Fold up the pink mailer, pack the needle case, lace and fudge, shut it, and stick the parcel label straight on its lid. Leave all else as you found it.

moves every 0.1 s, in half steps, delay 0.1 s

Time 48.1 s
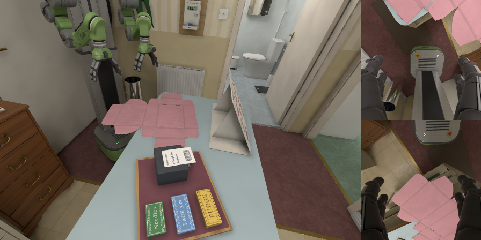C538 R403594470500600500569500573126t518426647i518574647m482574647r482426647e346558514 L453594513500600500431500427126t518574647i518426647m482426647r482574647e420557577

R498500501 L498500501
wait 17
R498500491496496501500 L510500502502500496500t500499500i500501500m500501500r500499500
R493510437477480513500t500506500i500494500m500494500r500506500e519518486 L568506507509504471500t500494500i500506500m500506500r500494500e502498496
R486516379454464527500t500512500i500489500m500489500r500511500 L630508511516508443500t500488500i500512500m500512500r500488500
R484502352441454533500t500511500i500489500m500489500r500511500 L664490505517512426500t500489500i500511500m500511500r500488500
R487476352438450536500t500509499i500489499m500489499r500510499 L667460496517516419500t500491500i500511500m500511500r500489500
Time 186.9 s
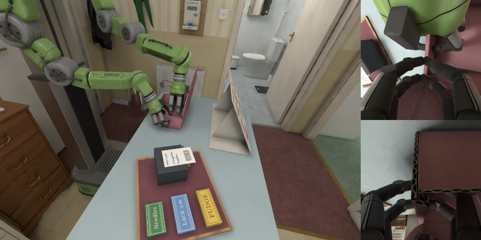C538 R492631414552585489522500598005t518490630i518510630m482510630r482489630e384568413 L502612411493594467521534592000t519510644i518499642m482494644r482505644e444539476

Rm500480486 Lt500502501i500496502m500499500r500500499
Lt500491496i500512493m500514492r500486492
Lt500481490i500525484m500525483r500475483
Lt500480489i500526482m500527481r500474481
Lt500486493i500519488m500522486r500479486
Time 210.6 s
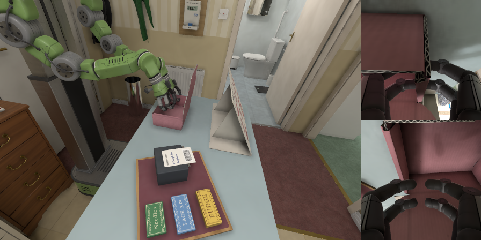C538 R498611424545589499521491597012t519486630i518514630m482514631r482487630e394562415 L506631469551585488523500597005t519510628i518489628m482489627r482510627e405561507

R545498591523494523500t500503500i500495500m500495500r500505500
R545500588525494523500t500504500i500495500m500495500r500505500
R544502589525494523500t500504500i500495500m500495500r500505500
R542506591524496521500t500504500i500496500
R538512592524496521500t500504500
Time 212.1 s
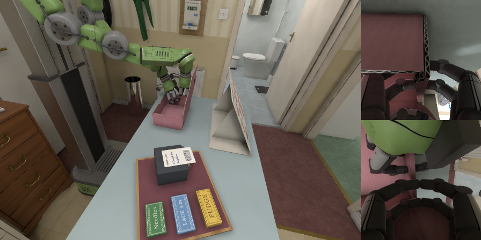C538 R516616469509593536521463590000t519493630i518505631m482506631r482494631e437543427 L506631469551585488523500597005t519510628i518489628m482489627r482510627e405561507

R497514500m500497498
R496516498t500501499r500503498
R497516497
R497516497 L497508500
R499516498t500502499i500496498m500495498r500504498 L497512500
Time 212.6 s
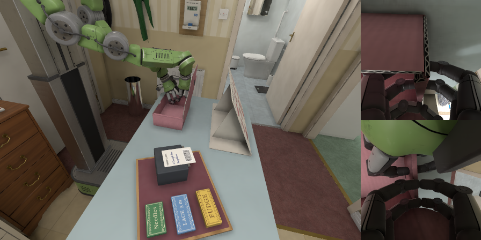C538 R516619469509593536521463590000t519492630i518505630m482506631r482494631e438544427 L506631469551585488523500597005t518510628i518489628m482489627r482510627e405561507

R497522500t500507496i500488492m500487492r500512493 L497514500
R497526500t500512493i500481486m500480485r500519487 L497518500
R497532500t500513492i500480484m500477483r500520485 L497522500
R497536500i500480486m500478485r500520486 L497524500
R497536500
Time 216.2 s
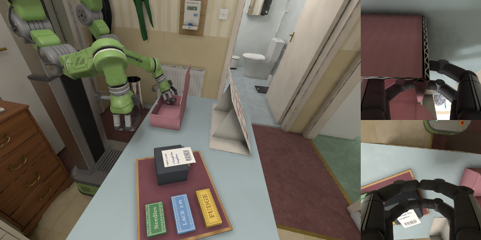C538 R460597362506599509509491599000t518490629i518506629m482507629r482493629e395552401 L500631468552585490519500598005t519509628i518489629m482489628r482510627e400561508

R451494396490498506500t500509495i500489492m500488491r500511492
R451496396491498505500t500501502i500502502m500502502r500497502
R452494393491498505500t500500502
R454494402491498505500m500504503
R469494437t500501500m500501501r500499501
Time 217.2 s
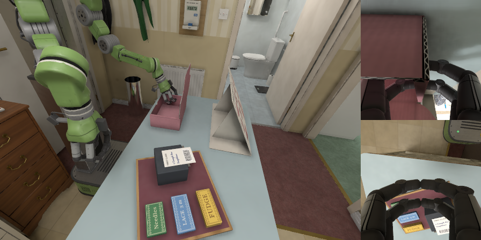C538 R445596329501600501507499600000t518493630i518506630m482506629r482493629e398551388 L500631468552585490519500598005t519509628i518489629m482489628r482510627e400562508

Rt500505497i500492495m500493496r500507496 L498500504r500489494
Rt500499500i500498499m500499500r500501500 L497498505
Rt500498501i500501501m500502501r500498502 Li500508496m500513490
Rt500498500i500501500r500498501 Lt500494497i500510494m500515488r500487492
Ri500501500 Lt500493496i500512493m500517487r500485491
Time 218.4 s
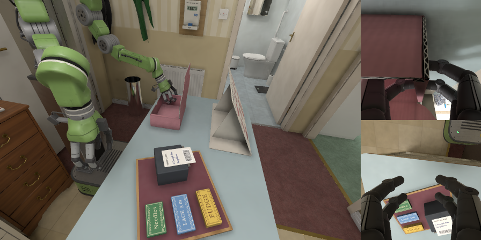C538 R445596329500600501507499600077t519453650i518546651m482546651r482454650e398551388 L500631469552585490519500598005t519509628i518488629m482489628r482510627e399562509

Ri500520496m500520496r500480496
Rt500493498r500490498
Rt500496499i500504499m500505499r500495499
hold
B500498501
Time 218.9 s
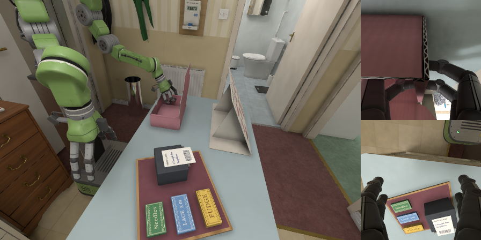C538 R445596329500600501507499600126t519425647i518575647m482575647r482426647e398551388 L500631469552585490519500598005t519509628i518488629m482489628r482510627e399562509

Rt500501500 B502491506
B505480515
Li500508496m500514489 B508468524
Lt500494497i500510494m500516487r500487492 B510458532
Lt500493496i500512493m500518486r500485491 B512450537
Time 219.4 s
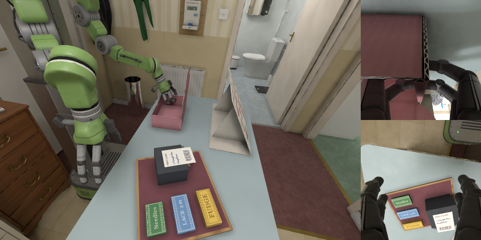C538 R452595325500600500502500600126t519426647i518574647m482575647r482426647e402551381 L500631467553585492514500599005t519510628i518489629m482489628r482510627e398562502

Lt500492496i500513492m500519485r500484490 B513444542
Lt499495498i500509495m500515488r500487493 B514442544
R498498501 Lt499496499i501507497m500513490r500490495 B514443543
B514446540
Lt500496498 B512452536
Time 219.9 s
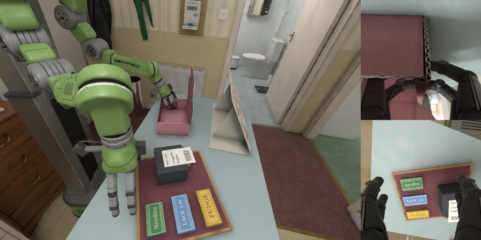C538 R474596307500600501488499599126t519426647i518574647m482575647r482426647e416551359 L501631455553585501499499600005t518510628i518489629m482489628r482510627e395562478

B510461530
L497500505 B507471523
B504482514
hold
Lt500494497i500509495m500515488r500488493
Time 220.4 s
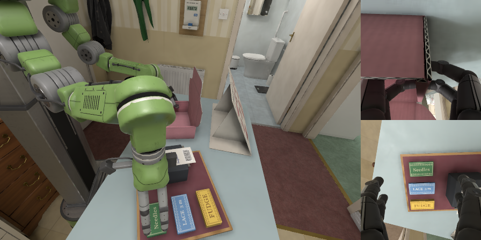C538 R489596300500600501479499598126t519426647i518574647m482575647r482426647e427551345 L502631450553585505491499600005t518510628i518489629m482489628r482510627e394562461

Lt500496498i500507497m500513490r500490495
Lt500495498i500508496m500514489r500489494
L500498497500500500500
Lt500496498i500507496
Li500507497
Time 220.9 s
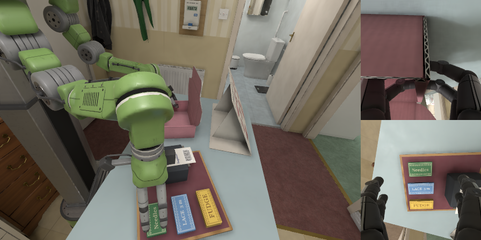C538 R488596301500600500479500598126t519426647i518574647m482575647r482426647e427551345 L502631451553585505491500600005t518510628i518489629m482489628r482510627e395562461

hold
hold
hold
Li500506497m500512491r500491495
Lt500499500i500503499m500505497r500496499
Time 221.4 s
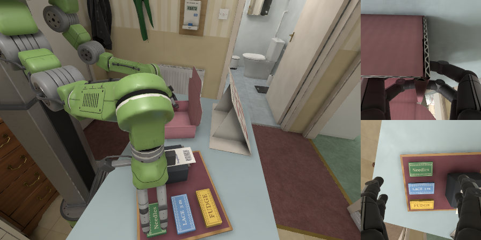C538 R488596301500600500479500598126t519426647i518574647m482575647r482426647e427551345 L502631451553585505491500600005t518510628i518489629m482489628r482510627e395561461

Lt500501500i500499500m500499500r500500501
Lr500501500
Lt500502500i500498500m500498500r500502500
Lt500502500i500498500m500498500r500503500
Lt500505500i500495500m500495500r500505500
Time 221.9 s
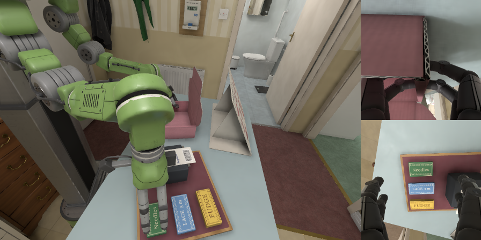C538 R488596301500600501479499598126t519426647i518574647m482575647r482426647e427551345 L502631451553585505491500600009t518512629i518487630m482487628r482512628e395561461

Lt500507501i500494500m500494501r500506501
Lr500505502
Lt500504501m500497501r500504502
Li500499501m500499501
Lt500501501m500499501
Lr500501501
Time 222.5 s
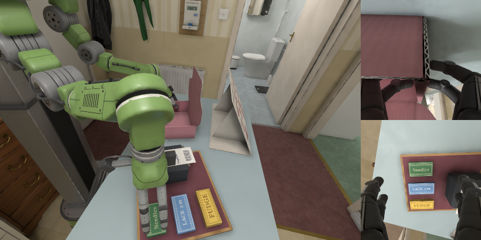C538 R488596301500600501479499598126t519426647i518574647m482575647r482426647e427551345 L502631451553585505491500600024t518520630i518480631m482480630r482519630e394562461

hold
L498496501
L498466501500500506500
L498426501499500511500
L500400503498500515500
L498398510497500518500
L495406531497500518500
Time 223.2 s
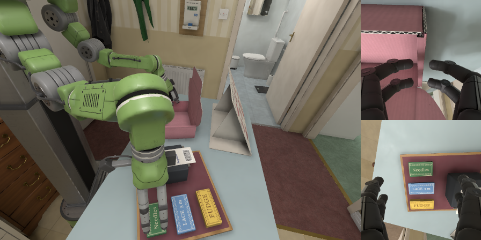C538 R488596301500600501479499598126t519426647i518574647m482575647r482426647e427551345 L502619451548588505491500600024t518520631i518480631m482480630r482520631e396558461

L489418555497500518500
L484430573499500517500
L480442584499500517500
L480448589499500520500
L482450588499500520500e536482514
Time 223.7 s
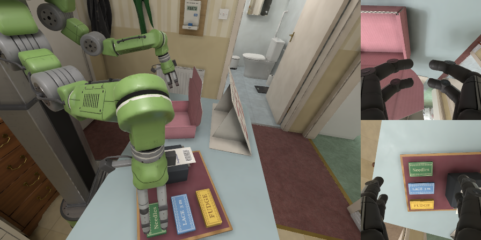C538 R488596301500600501479499598126t519426647i518574647m482575647r482426647e427551345 L499599464535594503491500600024t518520631i518480631m482480630r482520631e401550462

L486464563e528492510
Le514498507
L497494508
hold
hold
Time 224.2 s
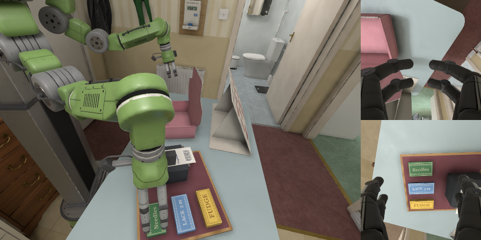C538 R489596301500600501479499598126t519426647i518574647m482575647r482426647e427551345 L496592477527596502491500600024t518520631i518480631m482480630r482520631e405548464

L497500500t501504504i500496504m500496505r500504504
Lt501514511i500481513m500481514r500519513
Lt500533517i500461517m500462517r500538517
Lt500545512i500457512m500458512r500542512
Lt500537504i500465503m500465503r500535503
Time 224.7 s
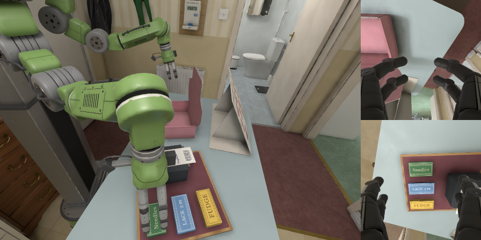C538 R488596301500600501479499598126t519426647i518574647m482575647r482426647e427551344 L496592477526596502491500600058t519536643i518462644m482461644r482538644e405548464

Lt500522498i500481498m500481498r500520498
Lm500492498r500509498
hold
hold
R498506501 L498508501
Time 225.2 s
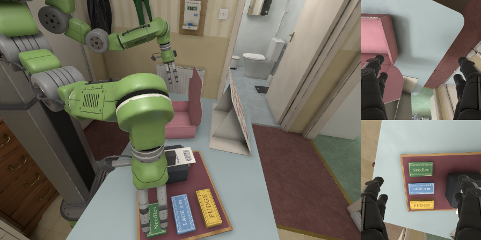C538 R488596301500600501479499598126t519426647i518574647m482575647r482426647e427551344 L496592477526596502491500600126t519574646i518427647m482427647r482574647e405548464

R498522501e500520500 L498522501e504524502
R498538501e500538500 L498538501e503542500
R498546501e500550500 L498548501e503550500
R498542501e502546499 L498544501e503546500
R498534501e502536499 L496534501e503538500
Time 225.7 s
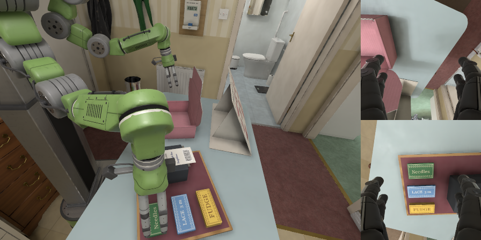C538 R488603301500600500479500598126t519426647i518574647m482575647r482426647e427558345 L497600477526596502491500600126t519574646i518426647m482426647r482574647e405555464

R497516500e502518499 L496516501
hold
hold
hold
hold
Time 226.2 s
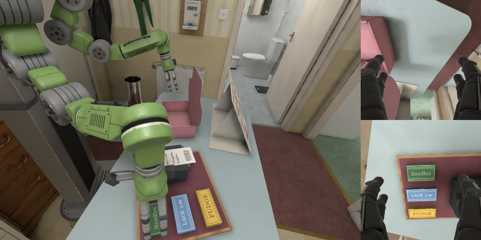C538 R488608301500600501479499598126t519426647i518574647m482575647r482426647e427562344 L496604477526596502491500600126t519574646i518426647m482426647r482574647e405560464

R501514502t500502500i500497500m500497500r500502500
R501528502t500508500i500492500m500492500r500508500
R501534502t500508501i500495501m500495501r500505501
R503536500t500505501i500493502m500493502r500507502
R501550502t500499499i500500499m500499499r500501499
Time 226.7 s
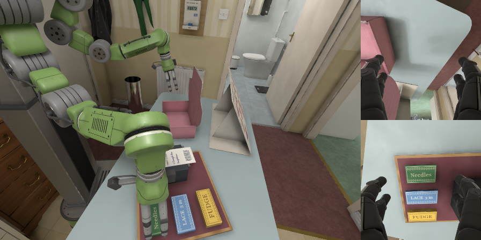C538 R489612301500600501479499598119t519433647i518568648m482568647r482432647e427564345 L496604477526596502491500600126t519574646i518426647m482426647r482574647e405560464

R498566501t500501499i500499499m500498499r500502499
R498572501t500502499i500500498m500499498r500501498
R498570501t500504500i500498499m500497499r500503499
R498556501t500501501i500498501m500497501r500503501
R497536500t500508501i500488502m500488502r500512502
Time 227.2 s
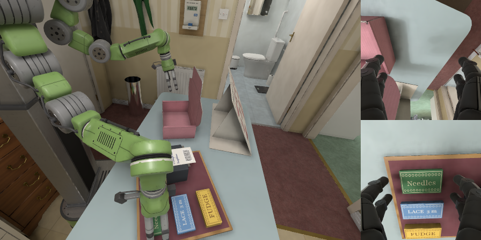C538 R489629301499600501479499598114t519436647i518565647m482564646r482436646e427570345 L496604477526596502491500600126t519574646i518426647m482426647r482574647e405560464

R497516500t500500501i500498500m500497500r500503500
R496504501497500500500t500505501i500491501m500491501r500509501
Rt500497499i500504498m500506499r500496499
R497502503t500500499i500501499m500501499r500500499
Rt500504499i500496499m500495499r500505499
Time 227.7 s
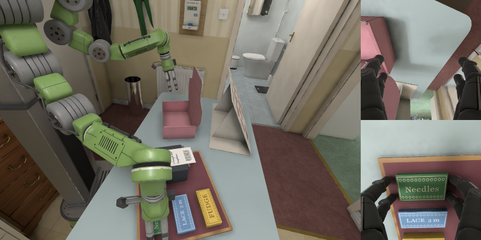C538 R489633301500600500479500598103t519440648i518559648m482557648r482443647e427572345 L496604477526596502491500600126t519574646i518426647m482426647r482574647e405560464

Rt500511500i500489500m500490500r500511500
Rt500513500i500489500m500489500r500511500
Ri500495500m500495500r500506500
Rt500503500i500499500m500499500r500501500
Rt500499500i500491500m500491500r500509500
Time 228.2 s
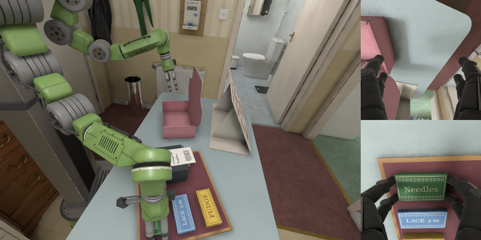C538 R489633301500600500479500598087t519450647i518553647m482552646r482449646e427572345 L496604477526596502491500600126t519574646i518426647m482426647r482574647e405560464

Rt500504500i500482500m500482500r500517500
Rt500510500i500476499m500475499r500523499
Ri500479499m500478499
hold
Rr500524499
hold
R497496500r500523499
R497470500
R499436498
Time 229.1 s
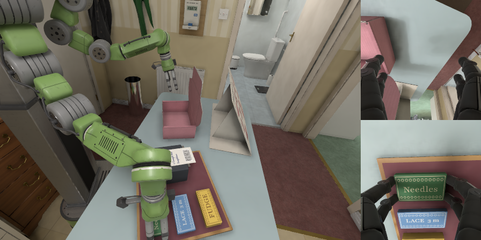C538 R489633301500600500479500598085t519449647i518550646m482550646r482449646e427572345 L496604477526596502491500600126t519574646i518426647m482426647r482574647e405560464

R499406498
R497398505
R501410534
R507434568501502502500
R512464599
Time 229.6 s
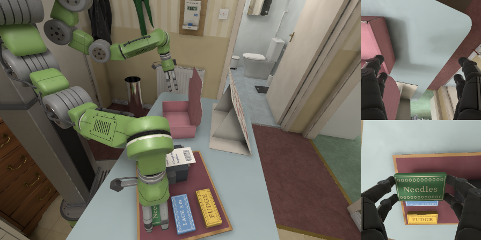C538 R490613303500600499479501598085t519449647i518550646m482550646r482449646e427565346 L496604477526596502491500600126t519574646i518426647m482426647r482574647e405560464

R514488616501502502500
R513500624503504500500
R513500624
R513498624503502500500e488500532
R513500624503502500500
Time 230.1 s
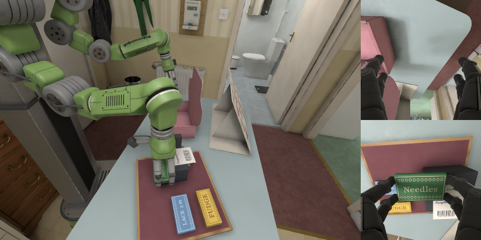C538 R493609331500600499482501598085t519449647i518550646m482550646r482449646e422563356 L496604477526596502491500600126t519574646i518426647m482426647r482574647e405560464

R515502626503504500500
R516500624
R515500623502504499500
R513500624
R513500624503502500500
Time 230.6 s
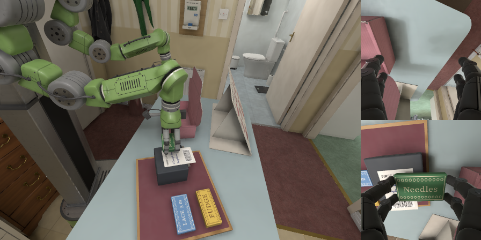C538 R498609365500600499485501599085t519449647i518550646m482550646r482449646e422561364 L496604477526596502491500600126t519574646i518426647m482426647r482574647e405560464

R513498624503502500500
R513500624503504500500
R513500624502504499500
R515500623e540494545 Le500498500
R515498623502502499500
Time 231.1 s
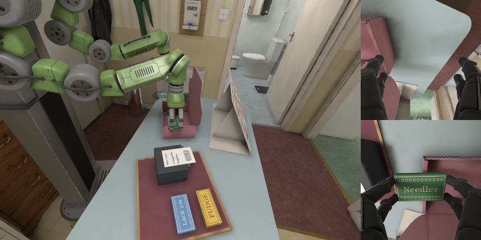C538 R501610394500600499488501599085t519449647i518550646m482550646r482449646e428559372 L496604477526596502491500600126t519574646i518426647m482426647r482574647e405560464

R513500624503504500500
R512498617
R507498574
R501496528
R497498503
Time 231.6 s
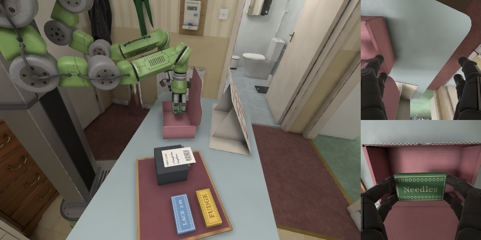C538 R505610422500600499490501599085t519449647i518550646m482550646r482449646e438555384 L496604477526596502491500600126t519574646i518426647m482426647r482574647e405560464

hold
R497498497502500499500
hold
R500522500
R499564498500502500500
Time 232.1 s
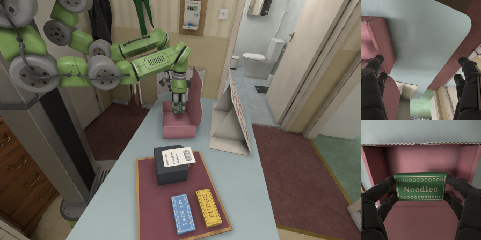C538 R505610422500600500490500599085t519449647i518550646m482550646r482449646e438555384 L496604477526596502491500600126t519574646i518426647m482426647r482574647e405560464

R495596497
R495606497
R495588497
R497558497
R499530498t500505500i500490500m500490500r500512500
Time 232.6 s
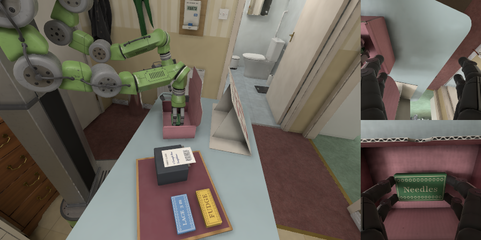C538 R504632422500600500491500600085t519449647i518550646m482550646r482449646e438564384 L496604477526596502491500600126t519574646i518426647m482426647r482574647e405560464

Rt499500500i500500501m500500501r500500501
Rt500499500i500501500m500501500r500499500
Rt500499500i500502500m500502500r500499500
Rt500498500i500502500m500502500r500499500
Rt500497500i500503500m500502500r500498500
Rt500494500i500508500m500507500r500494500
